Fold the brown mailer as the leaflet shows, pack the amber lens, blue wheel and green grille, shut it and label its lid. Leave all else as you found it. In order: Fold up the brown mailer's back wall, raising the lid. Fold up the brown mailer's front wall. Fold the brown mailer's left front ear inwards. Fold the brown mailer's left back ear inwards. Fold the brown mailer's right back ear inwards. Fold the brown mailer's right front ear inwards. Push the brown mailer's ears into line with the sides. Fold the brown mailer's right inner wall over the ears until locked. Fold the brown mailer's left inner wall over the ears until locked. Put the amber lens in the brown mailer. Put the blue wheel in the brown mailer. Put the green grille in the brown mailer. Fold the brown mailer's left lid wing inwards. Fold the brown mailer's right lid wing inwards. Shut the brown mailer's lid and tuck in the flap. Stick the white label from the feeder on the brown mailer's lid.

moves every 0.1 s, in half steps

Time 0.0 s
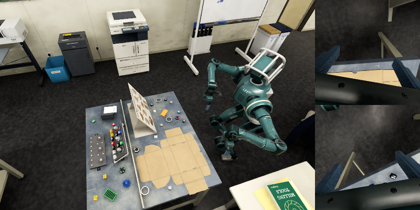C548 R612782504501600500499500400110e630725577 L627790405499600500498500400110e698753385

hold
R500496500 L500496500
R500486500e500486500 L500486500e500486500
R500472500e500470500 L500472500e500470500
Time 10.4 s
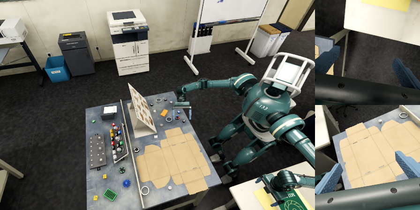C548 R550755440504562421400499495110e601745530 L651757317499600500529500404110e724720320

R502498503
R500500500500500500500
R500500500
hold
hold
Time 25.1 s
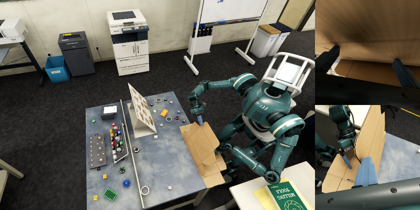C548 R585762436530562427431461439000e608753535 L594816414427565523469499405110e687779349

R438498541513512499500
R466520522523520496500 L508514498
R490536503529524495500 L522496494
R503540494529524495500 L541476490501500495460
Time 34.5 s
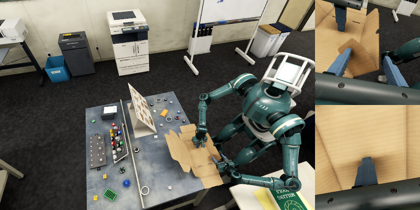C548 R587819419501600492404499471000e603758497 L616805394477542588597500525062e702768335

L484502500500500500460
L484502500500500500460
L483502498500500500460
L483502498
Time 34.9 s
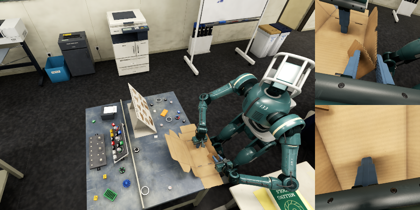C548 R587819419501600492404499471000e603758497 L613804394478542588597500525026e699769336

L484502500
L484502500
hold
hold
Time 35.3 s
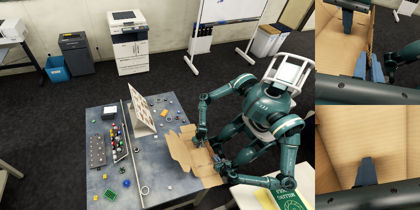C548 R587819419501600492404499471000e603758497 L611804394477543588597501525008e697770336

L498502501502500499497
hold
hold
hold
hold
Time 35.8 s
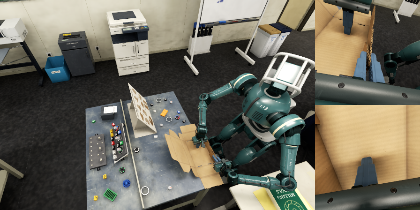C548 R587819419501600492404499471000e603758497 L611804394477542588597500525007e697770336

R511518507501496497500 L506502503499498498500
R517512509501494497500 L514502508499496498500
R522510510500494496500 L520500511499496498500
R521512509500494496500 L520500511500496500500
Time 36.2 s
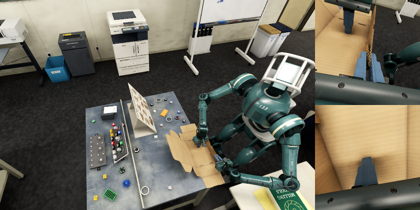C548 R590819420502600492405500468000e603758498 L614804395474543587596501529007e701769335

R515518505 L511500507
R508526502 L504500502502500499500
R506526503
hold
hold
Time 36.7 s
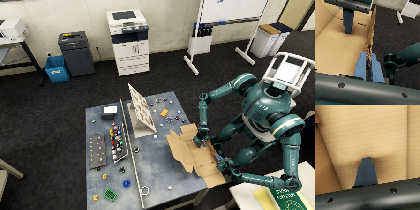C548 R590819420502600492406499467000e603758498 L615804396473542586595501530007e703769335

L500500500501502497528
hold
hold
L497502499
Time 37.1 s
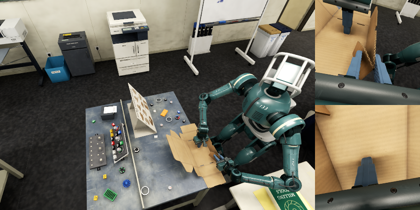C548 R590819420502600492406499467000e603758498 L615804396474543587596500529028e702768335

hold
hold
L501502486498500501500
L507502461495500499500
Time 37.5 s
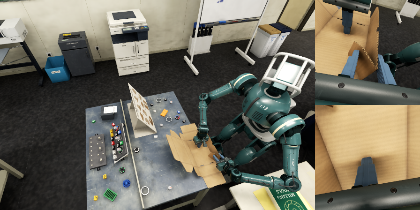C548 R590819420502600492406499467000e603758498 L615804395474543587596500529035e703768335

L504500431494498497500
L488498412494492497500
L465498407495480499490
L442502416497468499500
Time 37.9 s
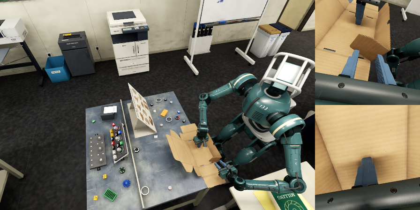C548 R590819420502600492406499467000e603758498 L613804379469547582593500536035e704764331

L427506422500460500500
L421508428500456500500
L418508427500454500500
L418510430500454500500
